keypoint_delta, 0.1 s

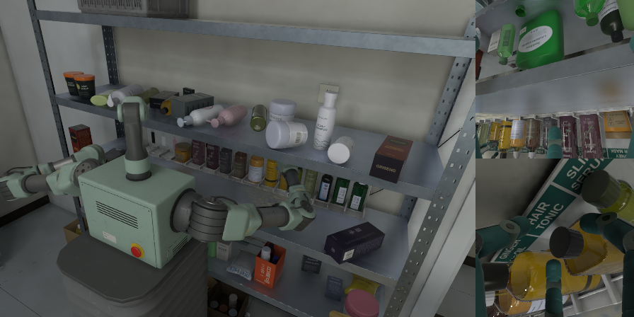R 289 647 1290, 21 44 87, -9 90 -43, 55, tips 0 -36 147, 31 18 147, -31 17 147. L -472 740 1146, 43 85 31, -85 27 45, 142, tips 0 82 147, 71 -41 147, -71 -41 147. Base. Camera 1766, 2 44 90, 100 -5 0

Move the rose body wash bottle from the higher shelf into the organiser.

R499498497500497502499505498t500500500i500500500m500500500 L500500500 B500500500
